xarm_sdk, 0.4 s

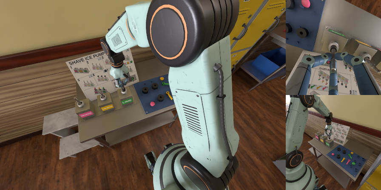R 470 149 192, 0 0 -100, 16 99 0, 8, tips 0 -12 146, 10 6 146, -10 6 146. Base. Head -21 57. Camera 39 185 703, 51 -20 -84, -36 -93 0
arm.set_servo_cartesian([470.4, 148.7, 192.1, 180.0, 0.3, 170.6])
arm.set_gripper_position(48)
arm.move_thumb(0.0, -12.1, 145.6)
arm.move_index(10.3, 6.3, 145.7)
arm.move_middle(-10.5, 5.8, 145.9)
base.move(0.0, 0.0, 0.0)
head.move(-21.2, 56.8)

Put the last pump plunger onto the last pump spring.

arm.set_servo_cartesian([470.2, 148.8, 168.9, 180.0, 0.4, 170.6])
arm.set_gripper_position(0)
arm.move_thumb(0.0, -1.4, 139.9)
arm.move_index(-4.4, -1.8, 136.9)
arm.move_middle(4.4, -3.2, 137.0)
base.move(0.0, -0.1, 0.0)
